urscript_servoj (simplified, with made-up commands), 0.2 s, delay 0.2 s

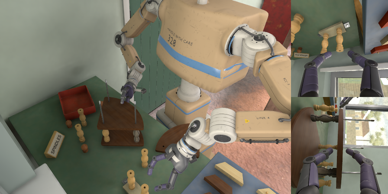R joints 32 37 -104 103 51 -1 36, 378 -53 137, 71 70 0, 0 0 100, 34, tips 0 -25 146, 0 25 147. L joints 70 66 -86 117 -42 -34 20, 471 324 143, 63 -14 -77, 22 98 0, 42, tips 0 30 146, 0 -29 147. Torso joints 513. Base. Camera 687 590 802, -42 -62 -66, -83 56 0
right: servoj([0.5587, 0.6472, -1.8093, 1.8003, 0.8899, -0.0092, 0.6306])
right: rq_move(187)
right: set_thumb([0.000, -0.025, 0.146])
right: set_index([0.000, 0.025, 0.147])
left: servoj([1.2275, 1.1466, -1.4968, 2.0363, -0.7340, -0.5981, 0.3529])
left: rq_move(169)
left: set_thumb([0.000, 0.030, 0.146])
left: set_index([0.000, -0.029, 0.147])
set_torso([0.513])
set_base([0.000, 0.000, 0.0000])

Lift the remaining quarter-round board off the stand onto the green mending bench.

right: servoj([0.5997, 0.5892, -1.8103, 1.7496, 0.8744, -0.0486, 0.6634])
right: set_thumb([0.000, -0.026, 0.146])
left: servoj([1.2274, 1.1476, -1.4967, 2.0376, -0.7337, -0.5983, 0.3529])
left: set_index([0.000, -0.028, 0.147])
